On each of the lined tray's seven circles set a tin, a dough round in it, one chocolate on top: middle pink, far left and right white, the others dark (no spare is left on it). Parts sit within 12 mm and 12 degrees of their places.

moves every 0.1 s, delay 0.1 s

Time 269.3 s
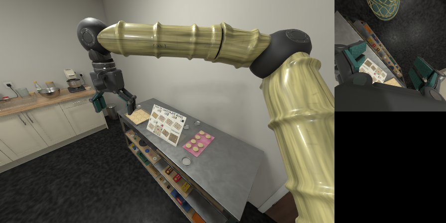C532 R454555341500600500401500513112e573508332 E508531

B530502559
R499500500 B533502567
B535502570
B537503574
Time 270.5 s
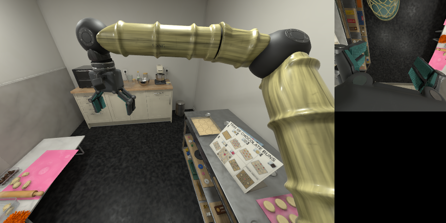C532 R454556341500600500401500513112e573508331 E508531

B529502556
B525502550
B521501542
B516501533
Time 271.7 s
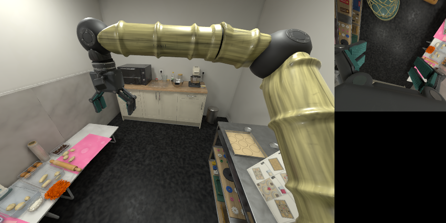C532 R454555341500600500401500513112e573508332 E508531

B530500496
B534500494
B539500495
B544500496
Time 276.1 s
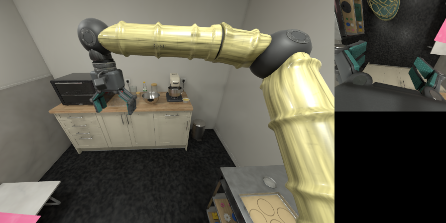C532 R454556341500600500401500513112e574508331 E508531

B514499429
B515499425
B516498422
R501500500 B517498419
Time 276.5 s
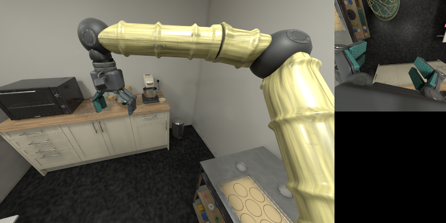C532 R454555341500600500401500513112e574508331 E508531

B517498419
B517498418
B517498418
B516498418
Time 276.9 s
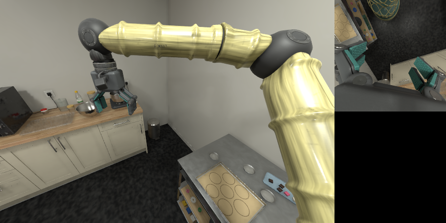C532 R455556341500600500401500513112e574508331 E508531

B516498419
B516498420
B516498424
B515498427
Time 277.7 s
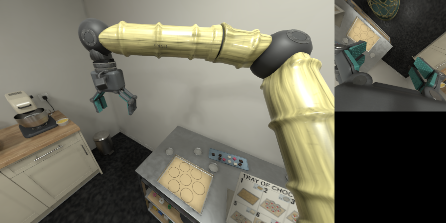C532 R455556341500600500401500513112e574508331 E508531

B510499451
R499500499 B508499457
B507499463
B506499470
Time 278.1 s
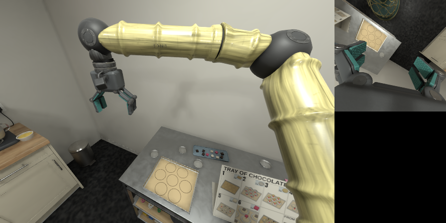C532 R454555341500600500401500513112e573508331 E508531

B504499477
R499500500 B502499484
R498500499 B501499491
hold
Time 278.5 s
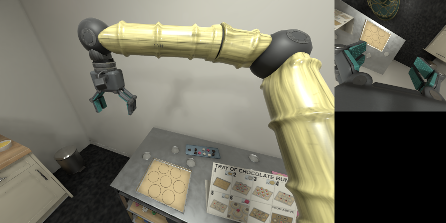C532 R454555341500600500401500513112e573508331 E508531

hold
hold
B500500500
E488508
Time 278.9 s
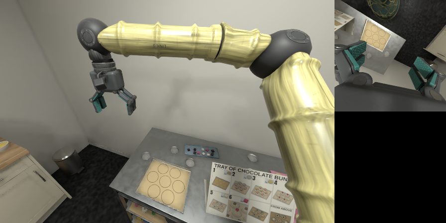C532 R454556341500600500401500513112e573508331 E508531

E461526
E430547
E409562
E409562
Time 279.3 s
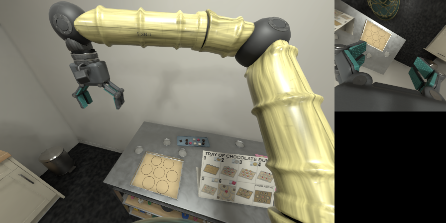C537 R440554334500600500400500500112e559506340 E500536

E430548
hold
hold
hold
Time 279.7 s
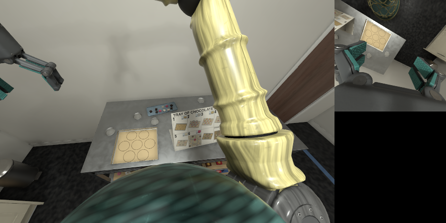C550 R409549311500600500405500468112e520501355 E481549

hold
hold
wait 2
R497511504500500500482
R494525510500499500500
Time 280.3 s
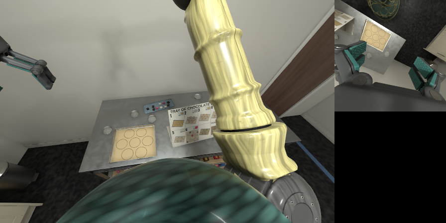C550 R407548309500600500406500466112e517501355 E480550

R491541517500498500500
R489552522500497500500
R488558523500497500500
R487559524500497501500
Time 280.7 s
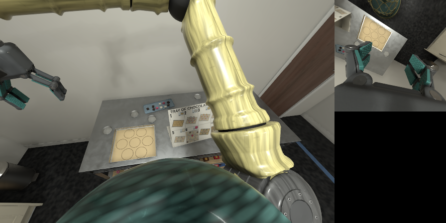C550 R403565316501600500407500463094e515510360 E480550

R487560524500496501500
R487561524500496501500
R487561525501496500500
R487560525501495500500
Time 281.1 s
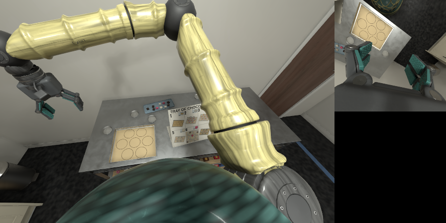C550 R398591326500600499409500458094e511525367 E480550

R486560524500495501500
R487560524500496501500
R487560525501496501500
R487561525501495501500
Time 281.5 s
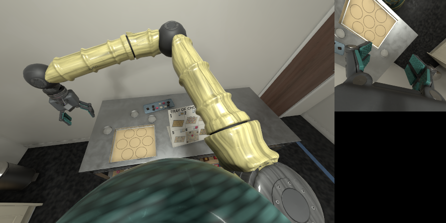C550 R392618337501600499412500452094e506540371 E480550

R487560524501495501500
R486560524501496501500
R486559525501496501500
R487560525501496500500
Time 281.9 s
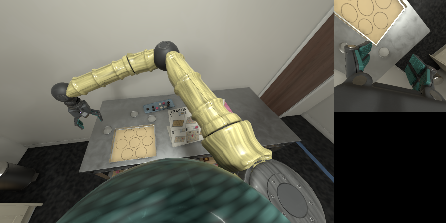C550 R386644348500600499416500446094e500557372 E480550

R487560525500496501500
R486560525501496501500
R486559525501497501500
R487555524501497501500
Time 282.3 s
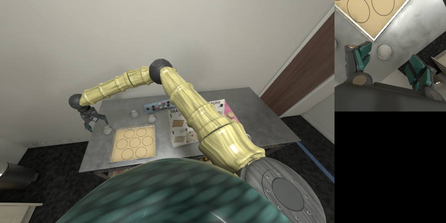C550 R381670358501600499419500441094e494574370 E480550

R489543521
R491529516
R495514509
hold
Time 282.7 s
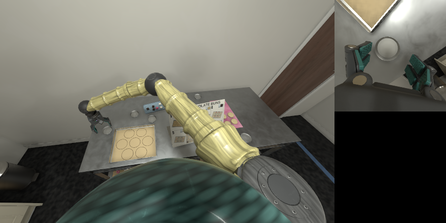C550 R376690367500600499421500439094e488588366 E480550

hold
hold
R505511500500490500500
R510522500500481500500
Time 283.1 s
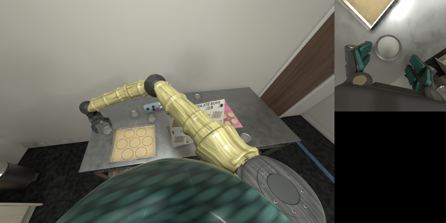C550 R376691368500600500421500439094e487589366 E480550

R508525500500486500500
R502519500
R500511499
hold
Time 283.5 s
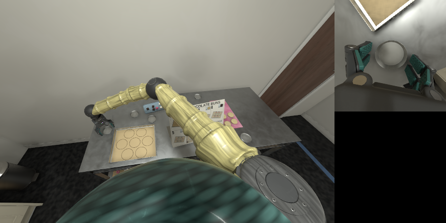C550 R378700368500600500434500425094e488594366 E480550

hold
hold
hold
R499500500501500500480
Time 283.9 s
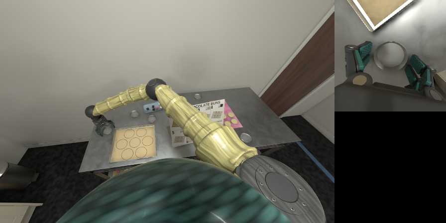C550 R379701368500600500433500425094e488595366 E480550

hold
R500500499500500500500
hold
R501493500
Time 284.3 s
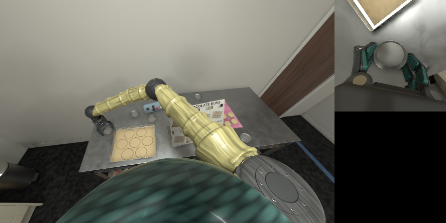C550 R378701368500600500433500425077e488594366 E480550

R501481500500500500496
R511468498500505500500
R527460495500513500500
R544465493499522500500
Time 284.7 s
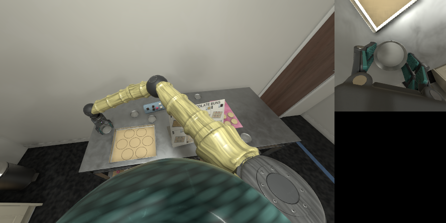C550 R381694367500600501431501427077e492589368 E480550

R557481491499529500500
R564495491499532500500
R565502490498531499500
R556505491498525499500
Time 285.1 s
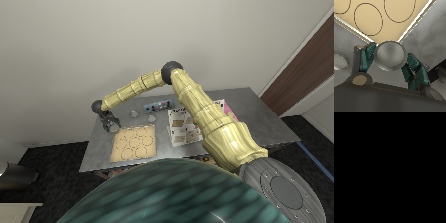C550 R403684364499600502409500459077e512577378 E480550

R541508493499517499500e534501508
R525508496499509499500
R510505498
R501501500500501499500
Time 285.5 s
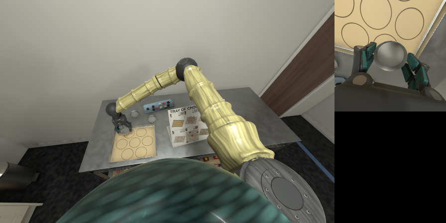C550 R421687361499600500401499485077e527576382 E480550

hold
hold
R505508500
R508517500
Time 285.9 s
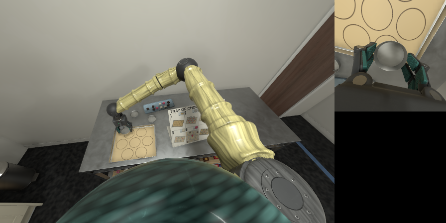C550 R422687361500600500401500486077e527576382 E480550

R507524500500500501500
R504525500
R502521500
R500512500
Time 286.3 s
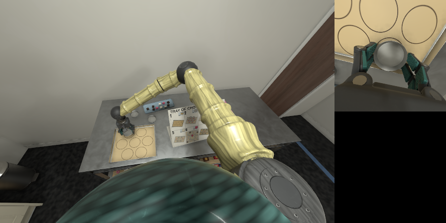C550 R424697361500600500401500486077e528581382 E480550

hold
hold
R500500500
hold
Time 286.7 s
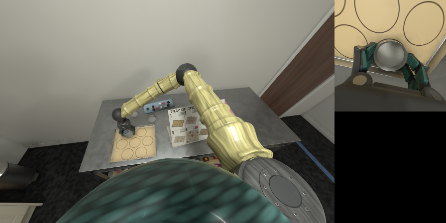C550 R425700361500600500401500486077e527583382 E480550

R500500500500500500510
R500500500500500500507
hold
hold
R500498500
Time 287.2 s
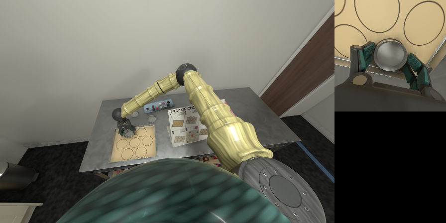C550 R425700361500600500401500486084e527583381 E480550

R500490500
R500479503
R500470516
R501467531
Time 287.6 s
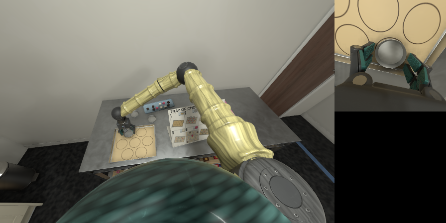C550 R425696362500600500401500486084e528580382 E480550

R501477546e511492502
R501490556e509501502
R501499559
R501500560
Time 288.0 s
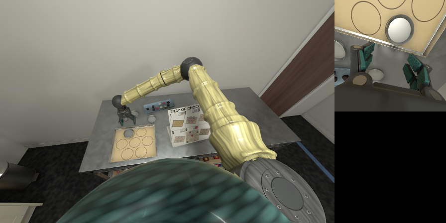C550 R425686380500600500401500486084e533575383 E480550

R501502556
R501505552
R501509540501501499500
R500511526
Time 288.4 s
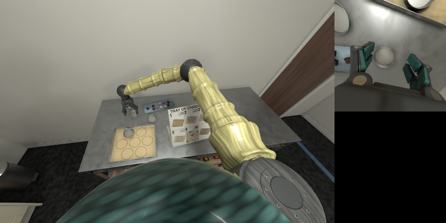C550 R425686405500600499401500486084e533578383 E480550

R499507512501500500500
hold
R500500499
hold
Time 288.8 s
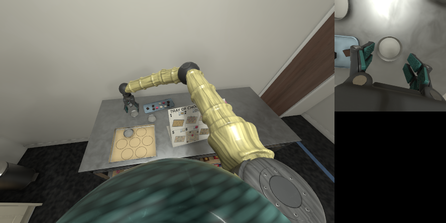C550 R425689412500600500401500487084e531581382 E480550

hold
hold
R502513499500500500510
R504526498500500501500
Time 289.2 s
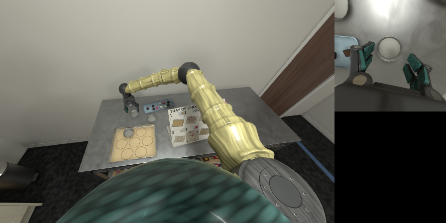C550 R426689412500600500401500487084e531581382 E480550

R503529497
R501521500
R500512499
hold
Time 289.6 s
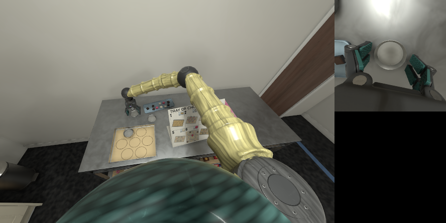C550 R426699411500600500401500486094e530587381 E480550

hold
hold
R500499500500500500479
hold
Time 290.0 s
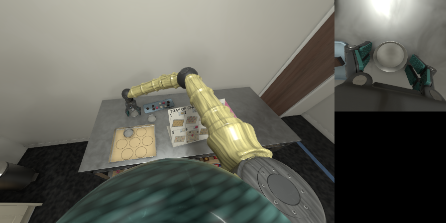C550 R427700411500600500401500486094e530588381 E480550

hold
R500501500
R500499500
R500489500
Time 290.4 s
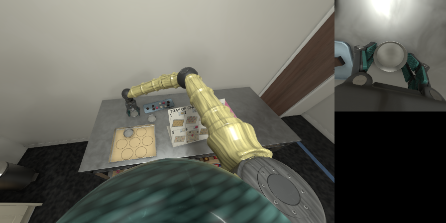C550 R427700411500600500401500486077e530588382 E480550

R501477497500500499500
R506465487
R512461474
R519470461
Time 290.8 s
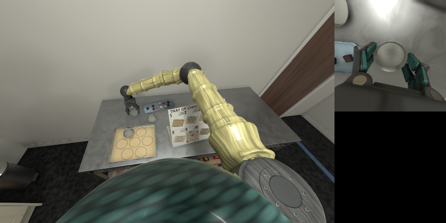C550 R429689407500600501401500487077e533582382 E480550

R524486450
R527496445
R527500444
R527502445e521495501
